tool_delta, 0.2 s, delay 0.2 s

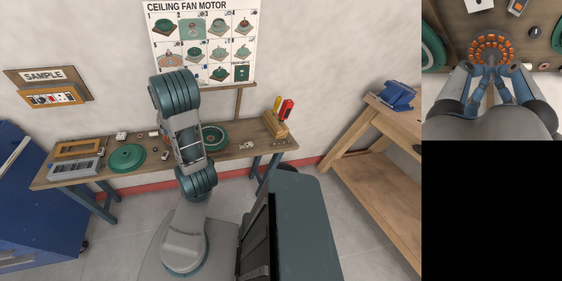R -209 604 636, -8 94 34, -81 -26 52, 8, tips 0 -14 156, 14 0 157, 0 13 157, -14 0 157. Base. Head -78 48. Camera 706, 0 74 67, 100 0 0

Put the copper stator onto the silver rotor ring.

R483493446500500500492t500527482i461500468m500462469r539500468 B500500500 E500500
